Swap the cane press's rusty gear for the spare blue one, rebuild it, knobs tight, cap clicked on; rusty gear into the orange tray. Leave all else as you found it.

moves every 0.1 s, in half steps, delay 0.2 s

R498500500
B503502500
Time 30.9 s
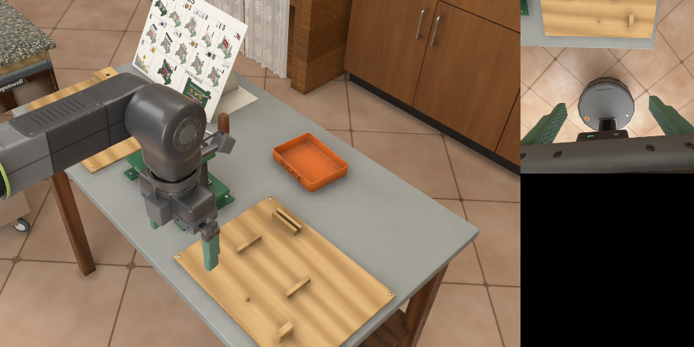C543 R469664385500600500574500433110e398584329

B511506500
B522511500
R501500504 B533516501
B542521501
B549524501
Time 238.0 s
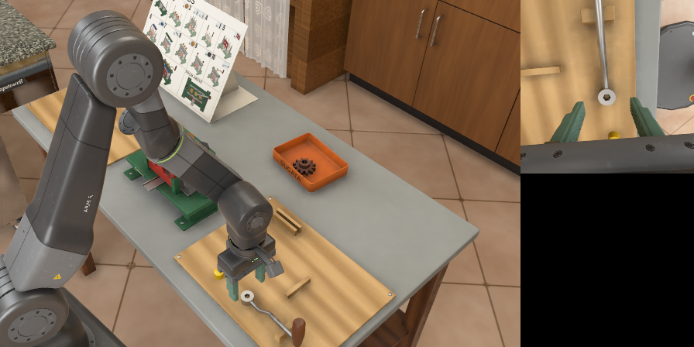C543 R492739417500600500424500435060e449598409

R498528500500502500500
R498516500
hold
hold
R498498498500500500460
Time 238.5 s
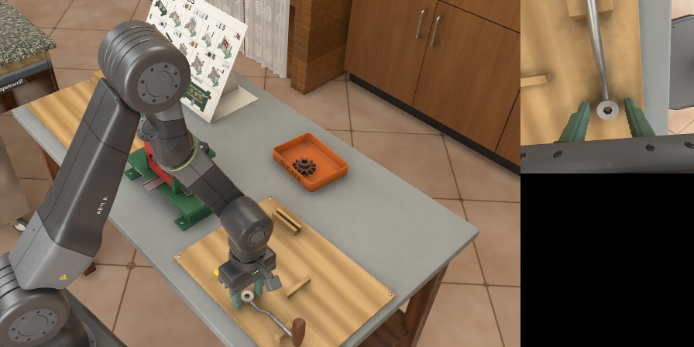C543 R492748417500600500421500438046e457604414

R498500498500500500460
R498500500500500498472
hold
R498500500500500500500
hold
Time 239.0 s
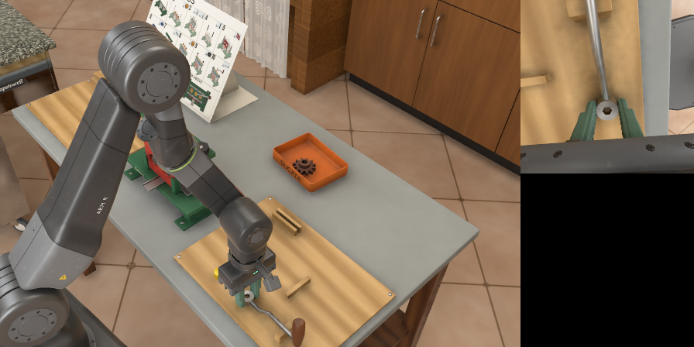C543 R492748417500600500421500438028e457604414

hold
R498480500
R496458501
R486436512500498500500
R473420528500496500500
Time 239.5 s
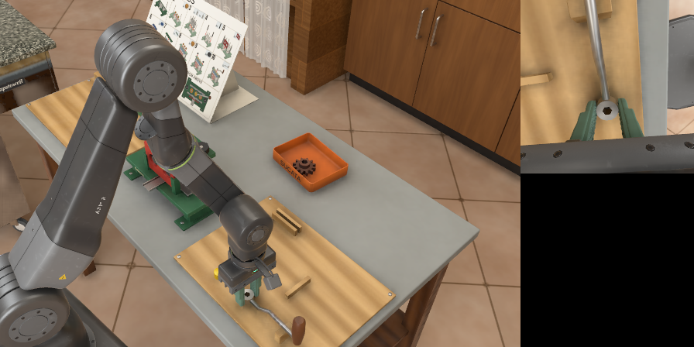C543 R492745418500600500421500438028e456603413

R455414547500494500500
R442416565500492500500
R438422576500490500500
R438428582500490500500
R440432587500490500500
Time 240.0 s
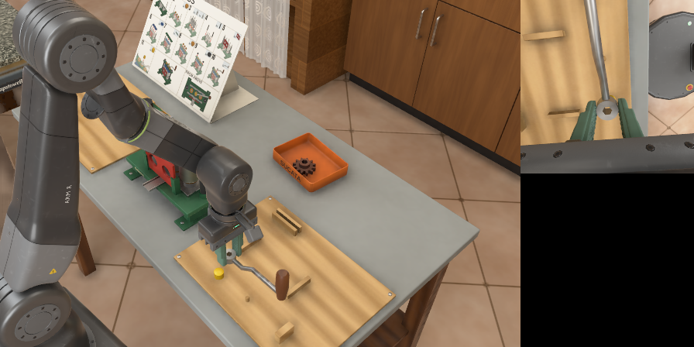C543 R481723430500600500425500434028e434591407

R441436593500490500500
R444440596502490502500
R448444598502490502500
R449448603500492500500
R450450607500492500500
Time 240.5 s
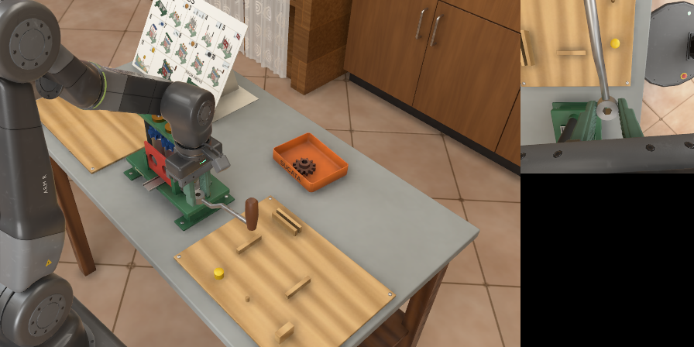C543 R465706454500600500431500427028e418586404

R456452608502490500500
R460456611502490500500
R463462613500490502500
R468468612500490502500
R476482601502494500500
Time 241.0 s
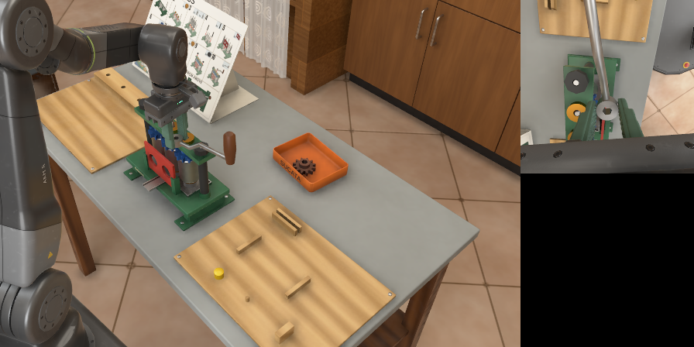C543 R452693484500600500438500421028e413588412

R484498580502496500500
R492514545
R497520516
R500512500
hold
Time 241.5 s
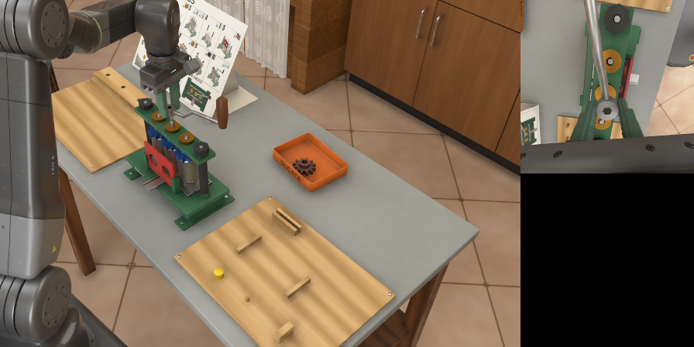C543 R447692506499600500442499419028e413595428

R502500498500500498500
R502498498
hold
hold
hold
R499498496
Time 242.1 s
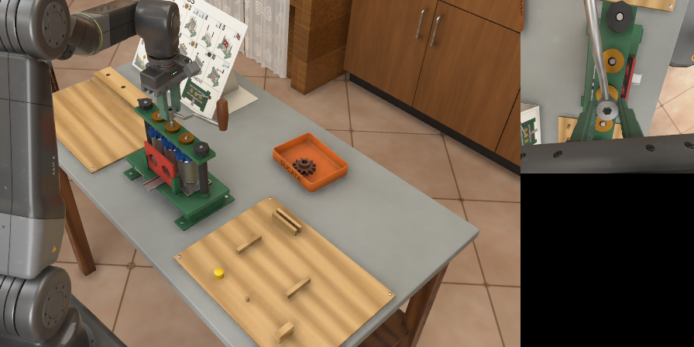C543 R447693506500600500442500419028e413595429

R501498494
R501496494
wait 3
R498500498
hold
R500502498
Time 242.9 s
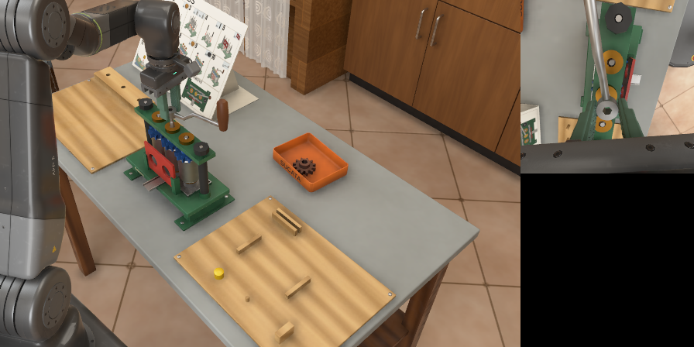C543 R447693506500600500442500419028e413595429

R500506498
R500508498
R498508498
R499508496
R501508496
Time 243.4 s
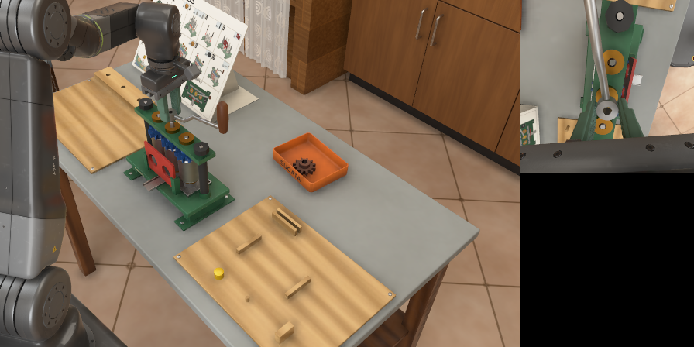C543 R447695506500600500442500419028e413595430

R500506498
R500506498
R498508498
R499508496
R501508496
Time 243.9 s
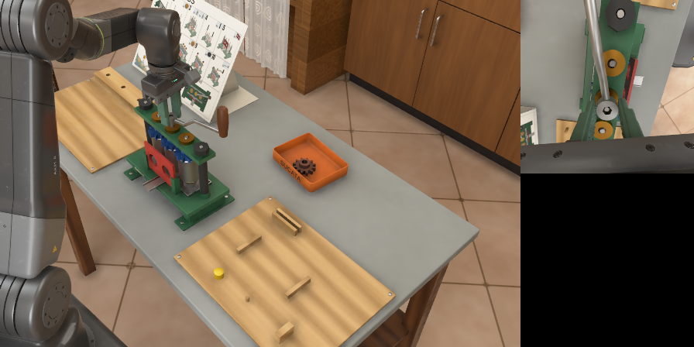C543 R447698506500600500442500419028e414596431

R500508498
R498510498
R499510496
R501506496
hold
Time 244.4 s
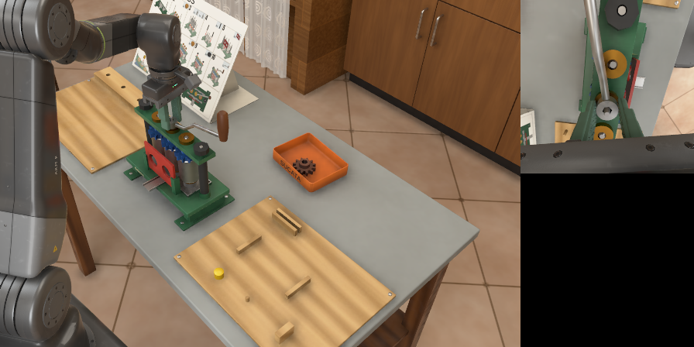C543 R447701506500600500442500419028e414597432

hold
R500498498
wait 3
R498498498500500500518
hold
hold
R501498496
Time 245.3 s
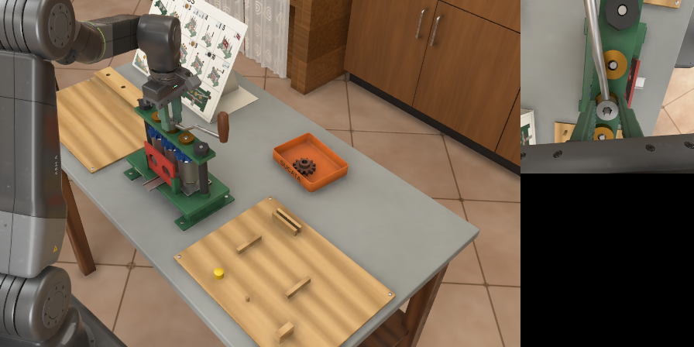C543 R447701506500600500442500419028e414597432

R501492496
R501478496
R499462492
R498450477
R500452455500500500508
